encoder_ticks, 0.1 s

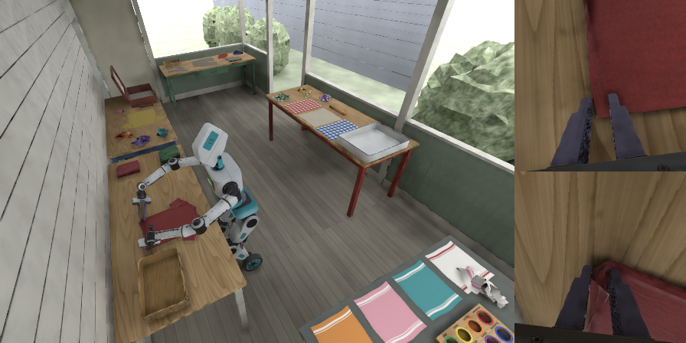R joints 85 26 -96 47 -63 54 -84, 704 -152 25, 32 47 -82, -93 1 -36, 22. L joints 82 24 -89 46 109 -56 -82, 705 135 26, 32 -47 -82, -93 1 -36, 22. Torso joints 285. Base. Camera 404 1414 1506, -32 -70 -64, -89 45 -5
3019,2345,951,2581,1328,2659,1093,22,2986,2321,1040,2567,3287,1405,1113,22,285,0,0,2048

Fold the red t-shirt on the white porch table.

3050,2368,947,2624,1315,2659,1120,26,3015,2345,1032,2608,3288,1405,1134,26,284,0,0,2048
